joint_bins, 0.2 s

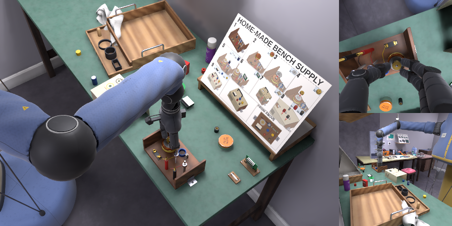R joints 99 45 -117 100 -69 2 52, 760 -323 75, -1 0 -100, -3 100 0, 23, tips 0 -24 177, 15 22 178, -15 22 178. Torso joints 740. Base. Camera 608 -993 1159, 13 58 -80, 98 -22 0

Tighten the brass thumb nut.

131 127 123 129 132 128 60 39 128 128 128 128 128 128 128 128 128 128 128 128 128
